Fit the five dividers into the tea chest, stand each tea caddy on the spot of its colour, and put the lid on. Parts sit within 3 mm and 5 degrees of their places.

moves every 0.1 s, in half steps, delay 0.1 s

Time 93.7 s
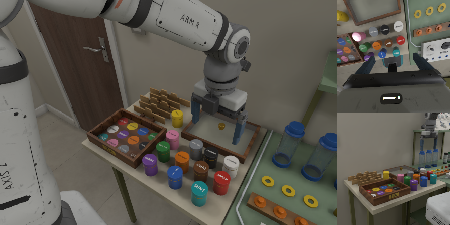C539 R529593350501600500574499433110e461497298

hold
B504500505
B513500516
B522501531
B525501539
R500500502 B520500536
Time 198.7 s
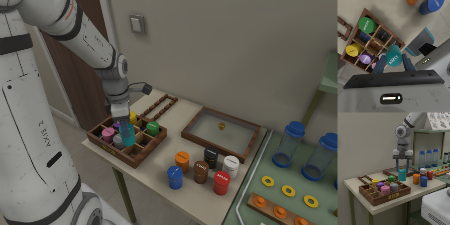C539 R460618381501600500518500402047e453496311

R411502568
R411502568
R411502566
R414504562
R423508556
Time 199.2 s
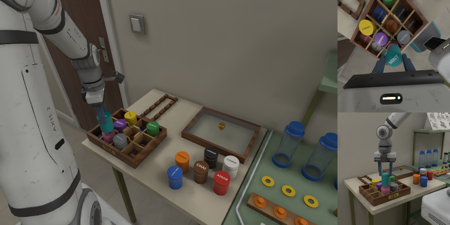C539 R437618398501600500518500402047e447500325

R447516540
R471522525
R488516510
hold
hold
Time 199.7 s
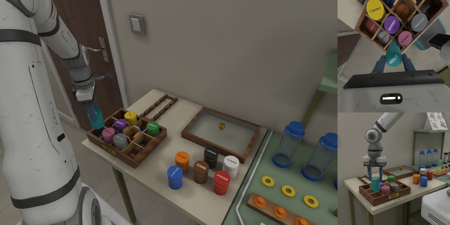C539 R427622406500600500518500402047e442504335

hold
hold
R498512498
R498526498
R498542500
R500550500
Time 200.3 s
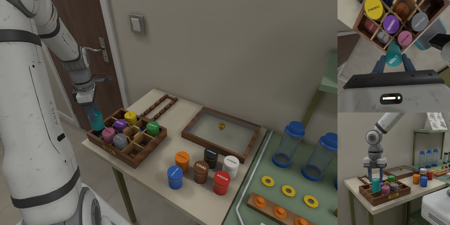C539 R427624405500600500518500402047e441505336

R500552500
R500548498
R500536498
R500524500
hold
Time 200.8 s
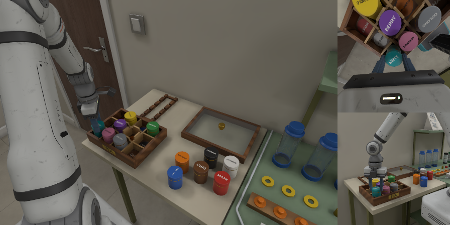C539 R427637405500600500518500402047e440509344

R500504500
hold
hold
R500498500500500500515
hold
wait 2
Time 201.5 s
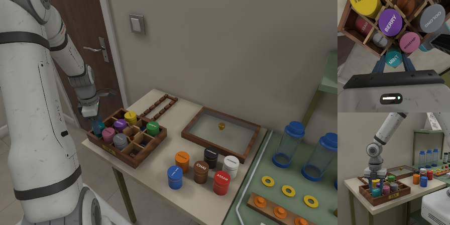C539 R427638405500600500518500402049e439509345

hold
hold
R500496498
R505474495
R515454489
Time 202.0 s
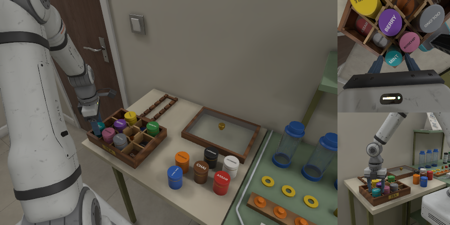C539 R427637405500600500518500402062e439509345

R543462470
R571484449
R586498440
R586500438
R586500438
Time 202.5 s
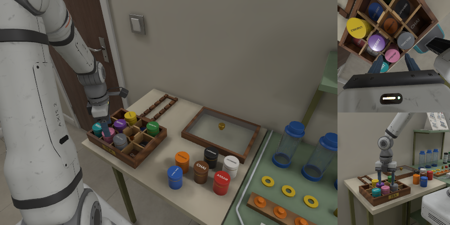C539 R442631394500600500518500402062e446503334

R588500438
R588500436
R586500438
R586500438
R586500438
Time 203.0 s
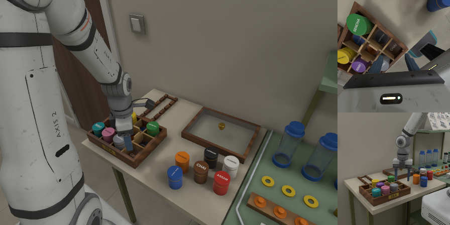C539 R465631377500600500518501402062e455499323

R588498440
R588498440
R588500438
R586500438
R581500443
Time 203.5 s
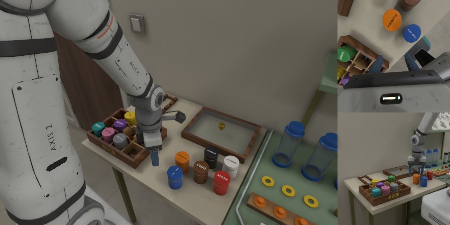C539 R488631361500600500518500402062e461497314

R573502450
R554512464
R533520478
R516516493
hold
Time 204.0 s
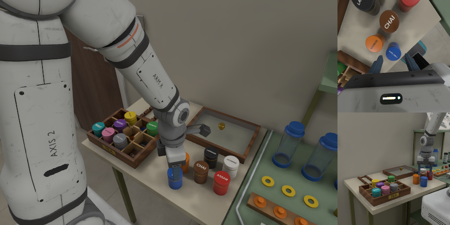C539 R502634350500600500518500402062e467497312

hold
R500498500
hold
hold
R500516502
R502530502
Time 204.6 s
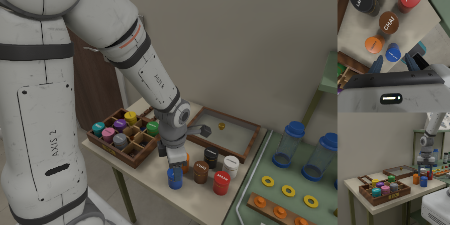C539 R502634350501600500518500402062e468498312

R502532502
R500522500
hold
hold
R500500500
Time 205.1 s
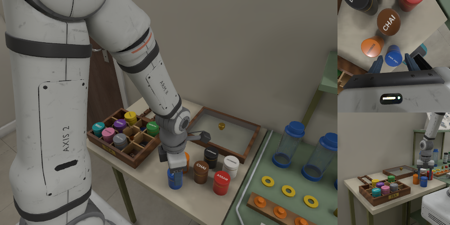C539 R502640351500600500518500402062e472500318

hold
R500500500500500502481
hold
hold
hold
hold
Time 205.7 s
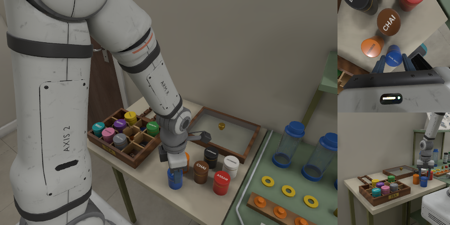C539 R502640351500600500518500402047e473500318

hold
R500494500
R500470500
R500440500
R498412502
R494402509
R478424538
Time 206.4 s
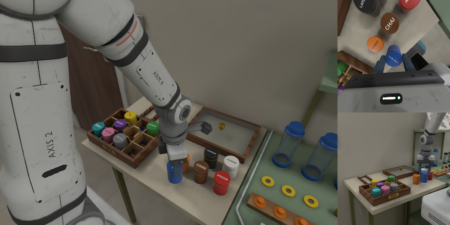C539 R502629351500600500518500402047e464496309

R461456570500500500500
R453484591
R448496596
R446500595
R446502597
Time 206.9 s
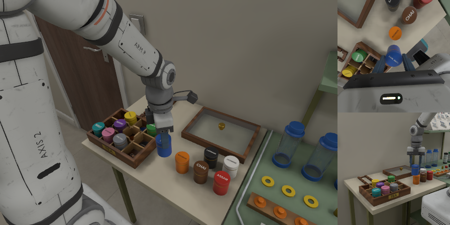C539 R493618368500600499518499402047e459496309

R448502598
R448502598
R446502597
R446502597
R449504592
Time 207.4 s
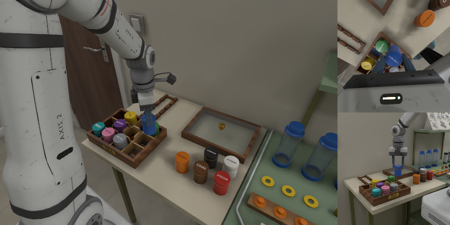C539 R479618394500600500518500402047e459500325

R455506583
R468516559
R483522533
R493516513
hold
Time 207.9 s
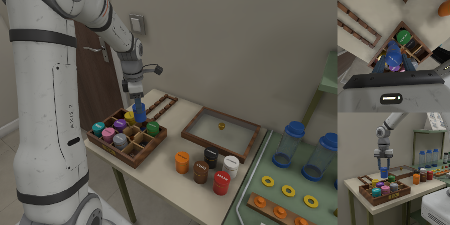C539 R469621412500600500518500402047e458506339

hold
hold
hold
R502522500
R502546500
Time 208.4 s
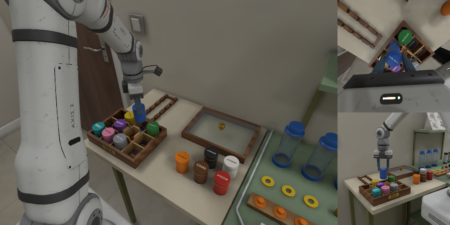C539 R469622413500600500518500402047e458506339

R502564502
R500566500
R500554498
R500536500
R500518500
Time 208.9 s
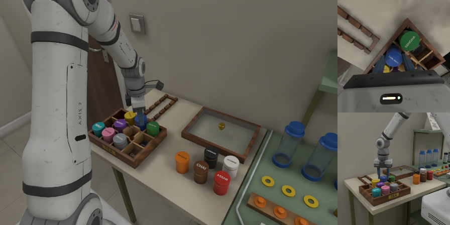C539 R469637413500600500518500402047e459511348

hold
hold
R500500498500500500515
hold
hold
hold
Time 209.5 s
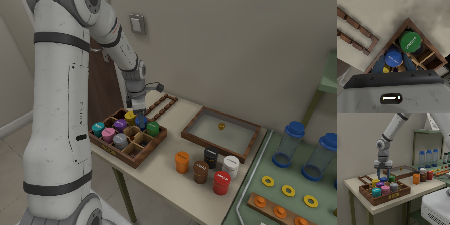C539 R469638413500600500518500402055e459512349

R500494500
R505474495
R513454484
R535464456
R559486430
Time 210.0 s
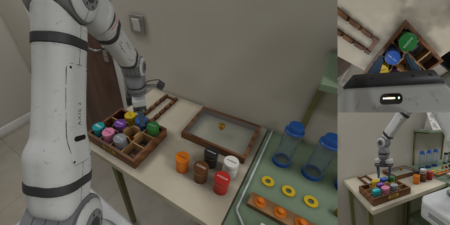C539 R470633411500600500518500402062e459509346

R572498419
R572498417
R570500416
R572500417
R572500417
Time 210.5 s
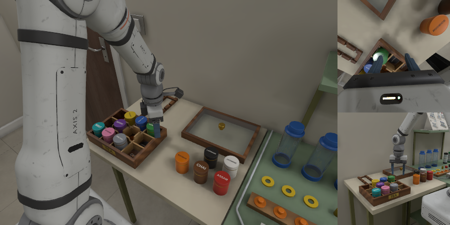C539 R487632391500600501518501402062e466503333

R570500416
R567500422
R561502429
R545512450
R526520471
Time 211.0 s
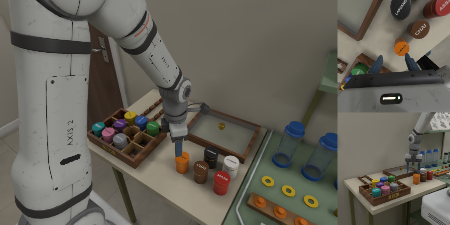C539 R505632370499600501518501402062e471501322

R513516488
hold
hold
hold
hold
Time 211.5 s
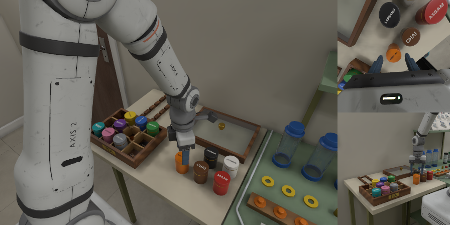C539 R509635365500600500518500402062e474501322

R500514498
R500528498
R500530498
R500522500
R500512500
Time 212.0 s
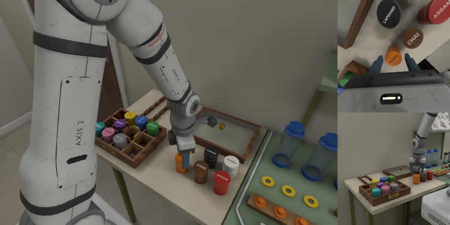C539 R509640365500600500518500402062e476503325

R500504500
hold
hold
R500500500500500500481
R500500500
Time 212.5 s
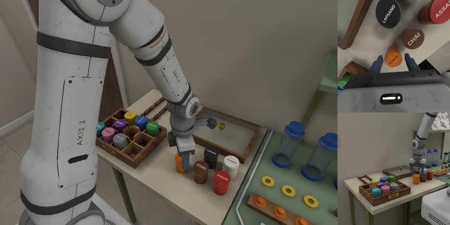C539 R509641365500600500518500402062e477504326

hold
hold
hold
hold
R500494500
R500468500
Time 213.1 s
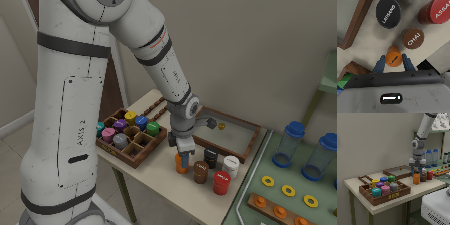C539 R509641365500600500518500402047e477504326

R500438500
R496410501
R489402506
R462426527
R433458548
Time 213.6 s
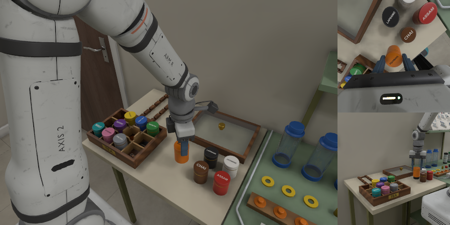C539 R508624366500600500518500402047e468498315

R416484563
R411496566
R410502563
R407502565
R407500565
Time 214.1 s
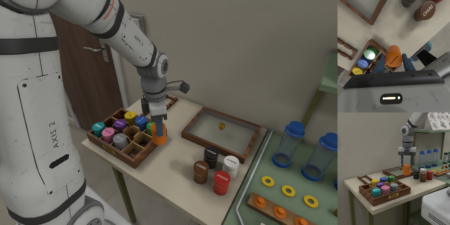C539 R487618381501600500518500402047e460498317

R410502563
R414504562
R421506557
R443516539
R467524522
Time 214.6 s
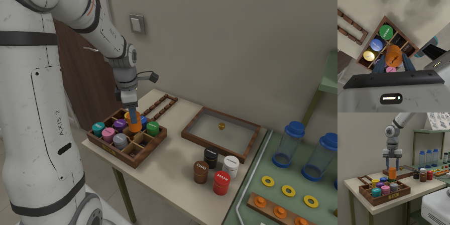C539 R464618398500600500518500402047e455500326

R488518510
hold
R500500500
hold
hold
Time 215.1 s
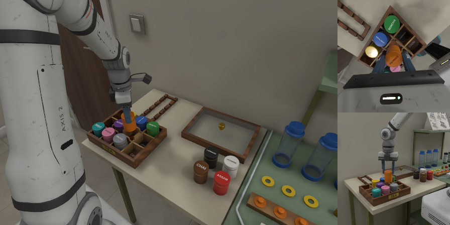C539 R460622401500600500518500402047e454502331

R500522500
R502546500
R502564502
R502566500
R500554498
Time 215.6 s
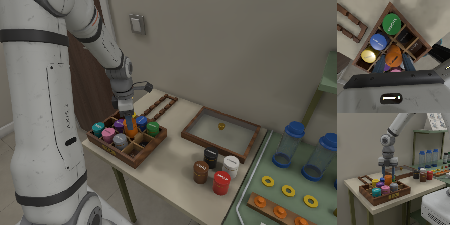C539 R460632401500600500518500402047e455504336

R500536500
R500518500
hold
hold
R500500500498500500515
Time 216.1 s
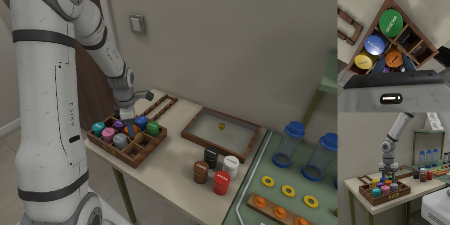C539 R460639401500600500518500402047e455507342

hold
hold
hold
hold
hold
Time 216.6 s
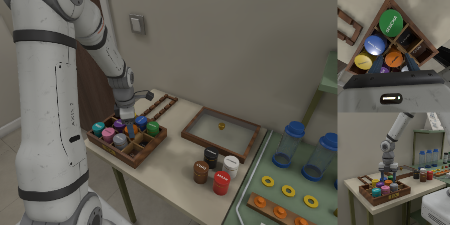C539 R460639401500600500518500402062e455507343

R500494500
R503474496
R512454490
R538462471
R567482452
R583496443
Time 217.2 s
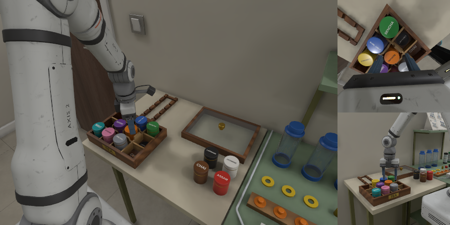C539 R464632398500600500518500402062e456504336

R584500439
R582500439
R584500439
R583500441
R583500441
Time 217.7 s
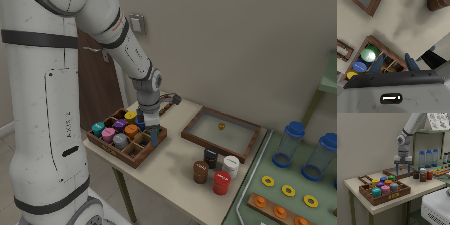C539 R486632382500600500518500402062e464501327

R584500439500500498500
R584500439
R583500441
R583500443
R579500444
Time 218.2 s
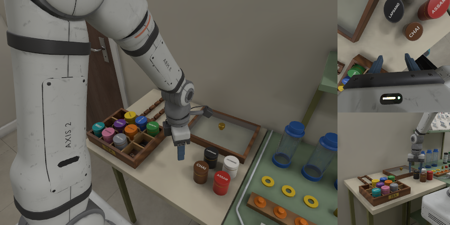C539 R508632366500600500518500402062e472500320

R571504451
R550512465
R528518481
R512514492
hold
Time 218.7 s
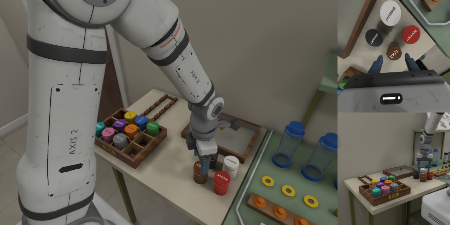C539 R523634355500600500518500402062e479502318

hold
hold
hold
R502516500
R502530500
R502532500
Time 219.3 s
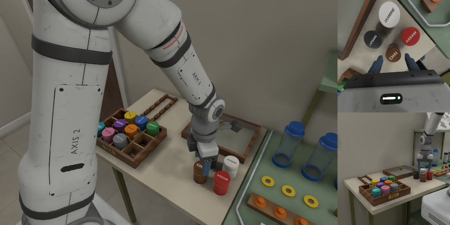C539 R523636355501600500518500402062e481502319

R500522500
R500510500
hold
hold
hold
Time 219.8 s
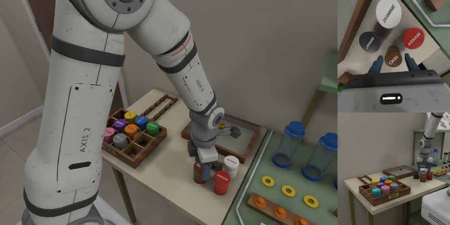C539 R524641355500600500518500402062e484504322

R500500500500500500481
hold
hold
hold
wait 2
R500484500
